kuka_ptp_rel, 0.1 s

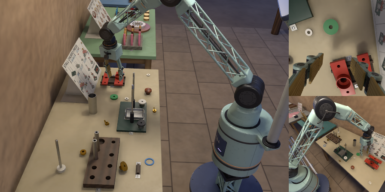R joints 38 43 90 -13 50 -79, 656 -566 127, -13 -12 -98, 76 -65 -2, 75. Torso joints 26. Base. Camera 932 1166 1185, -22 -79 -57, -97 24 4

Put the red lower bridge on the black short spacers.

PTP_REL {A1 1.79, A2 0.42, A3 -0.91, A4 2.14, A5 -0.08, A6 -6.77}
